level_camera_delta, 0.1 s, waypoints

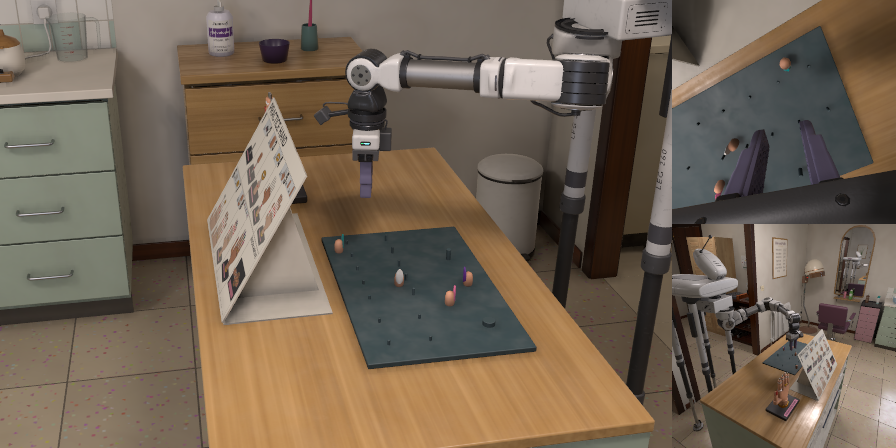R 54 670 1563, 0 100 0, 7 0 100, 31. Base. Camera 825, 0 43 90, 100 0 0

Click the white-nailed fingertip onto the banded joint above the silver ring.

R537542428500466500500 B500500500
